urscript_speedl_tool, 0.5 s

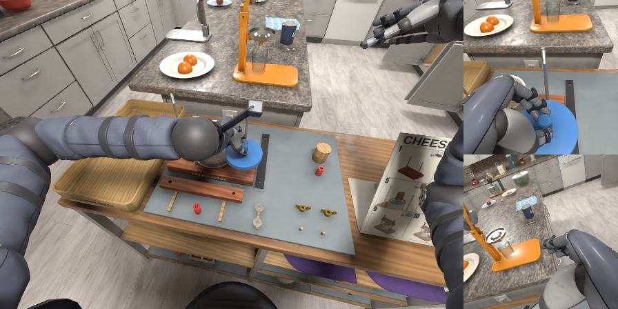R 292 158 450, -67 58 46, 57 0 82, 96, tips 15 -12 123, 21 106 124, 4 106 125, -13 107 122, -28 104 102. L 28 387 344, 49 86 11, 22 0 -97, 14, tips 14 -31 124, 24 -60 126, 6 -60 125, -10 -43 56, -22 -42 51. Base. Head 2 51. Camera 598, 0 77 63, 100 0 0

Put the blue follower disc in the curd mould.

speedl(in_tool([0.000, 0.000, 0.000, 0.00, 0.00, 0.00]), a=5) # right
rq_move(0) # right
set_thumb([0.000, 0.000, 0.000]) # right
set_index([0.000, 0.000, 0.000]) # right
set_middle([0.000, 0.000, 0.000]) # right
set_ring([0.000, 0.000, 0.000]) # right
set_little([0.000, 0.000, 0.000]) # right
speedl(in_tool([-0.083, -0.181, -0.089, 0.00, 0.00, 0.00]), a=5) # left
rq_move(255) # left
set_thumb([0.000, 0.000, 0.000]) # left
set_index([0.000, 0.000, 0.000]) # left
set_middle([0.000, 0.000, 0.000]) # left
set_ring([0.000, 0.000, 0.000]) # left
set_little([0.000, 0.000, 0.000]) # left
set_base([0.000, 0.000, 0.000])
set_head([0.00, 0.00])
